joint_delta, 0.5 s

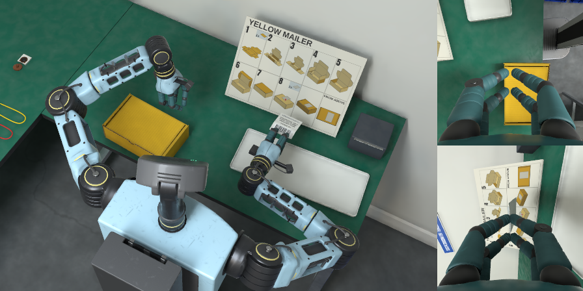R joints 57 40 -81 125 -15 -84 -95, 549 -100 164, 98 -3 -21, -21 1 -98, 0, tips 18 -5 130, 19 5 131, -19 6 130, -19 -5 130. L joints 87 58 -69 99 103 -98 39, 474 228 205, -2 -26 -97, -100 8 0, 3, tips 19 9 131, 19 -9 131, -19 -9 131, -19 9 131. Torso joints 618. Base. Camera -421 -308 1692, 47 20 -86, 46 -89 4

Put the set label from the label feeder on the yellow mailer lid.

R511171475291473362475501t500515492i500476485m500479487r500521487 L500501500501501501500501t500500500i500500500m500500500r500500500 B500500500
